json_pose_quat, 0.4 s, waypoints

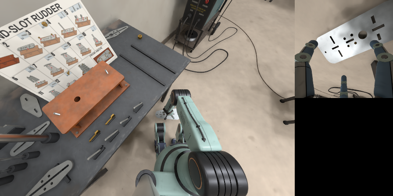R 363 -39 96, 15 -28 -95, 85 53 -2, 142, tips 0 -80 147, 69 40 147, -69 40 147. Base. Camera 79 213 1242, 37 2 -93, 5 -100 0
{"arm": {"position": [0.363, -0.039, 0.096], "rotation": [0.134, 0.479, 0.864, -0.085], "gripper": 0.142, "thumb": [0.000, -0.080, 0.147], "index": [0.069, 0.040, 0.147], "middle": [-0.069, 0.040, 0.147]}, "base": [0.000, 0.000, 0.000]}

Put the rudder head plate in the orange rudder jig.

{"arm": {"position": [0.356, -0.040, 0.076], "rotation": [0.140, 0.476, 0.865, -0.081], "gripper": 0.122, "thumb": [0.000, -0.069, 0.147], "index": [0.056, 0.033, 0.148], "middle": [-0.057, 0.033, 0.148]}}
